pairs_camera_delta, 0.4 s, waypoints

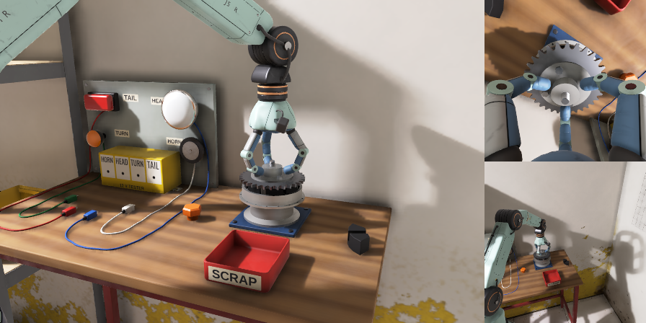R 62 21 853, 1 96 28, -93 -9 37, 49, tips 0 -33 134, 28 16 133, -28 16 133. Camera 365, -1 -96 -28

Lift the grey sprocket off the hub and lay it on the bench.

position x=+0 y=+0 z=+0 rotation rx=+0.1 ry=-0.7 rz=-0.2 grip=-18 thumb thumb_x=+0 thumb_y=+12 thumb_z=-1 index index_x=-11 index_y=-6 index_z=+0 middle middle_x=+10 middle_y=-6 middle_z=+0
